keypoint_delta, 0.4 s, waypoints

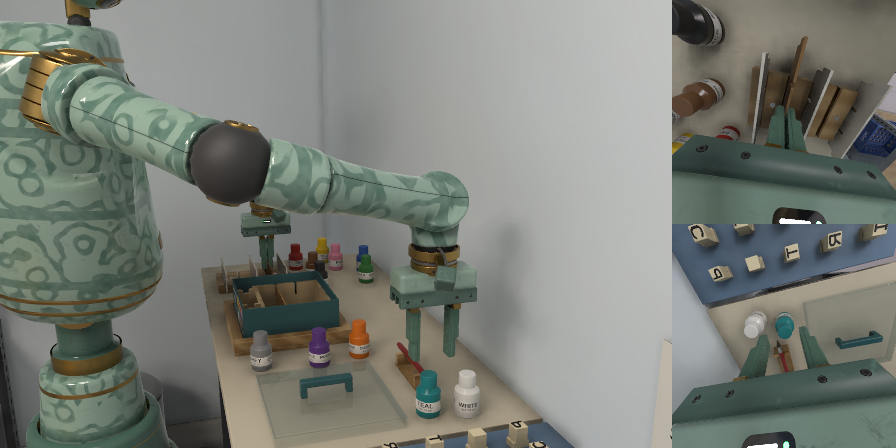R 129 392 837, -1 100 -1, -97 -1 -25, 42. L -170 450 1444, 0 100 0, -97 0 -25, 2. Base. Camera 1299, 0 24 97, 100 2 0

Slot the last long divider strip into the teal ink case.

R500499499501500503501501503 L500483500505501501496501499 B500500500
